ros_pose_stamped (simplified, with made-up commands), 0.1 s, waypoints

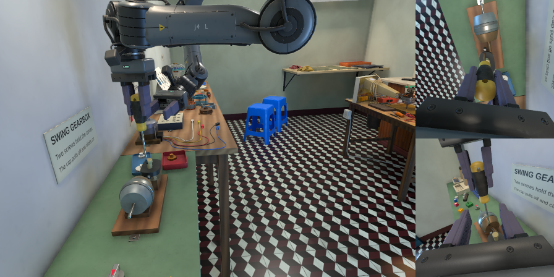R 268 3 232, 33 93 -18, 94 -33 1, 52. L 295 83 262, 0 -1 -100, 94 -34 0, 30. Base. Camera 120 704 409, 1 -94 -35, -100 1 -4
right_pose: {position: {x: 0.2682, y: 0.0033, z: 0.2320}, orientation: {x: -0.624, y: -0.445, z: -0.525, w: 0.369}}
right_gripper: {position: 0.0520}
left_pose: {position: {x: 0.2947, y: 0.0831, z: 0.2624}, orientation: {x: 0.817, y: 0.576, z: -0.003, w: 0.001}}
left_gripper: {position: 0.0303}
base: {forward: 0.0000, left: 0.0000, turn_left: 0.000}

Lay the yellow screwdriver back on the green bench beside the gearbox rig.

right_pose: {position: {x: 0.2847, y: 0.0531, z: 0.2280}, orientation: {x: -0.608, y: -0.432, z: -0.545, w: 0.384}}
left_pose: {position: {x: 0.2943, y: 0.0839, z: 0.2621}, orientation: {x: 0.820, y: 0.573, z: -0.003, w: 0.002}}
left_gripper: {position: 0.0003}
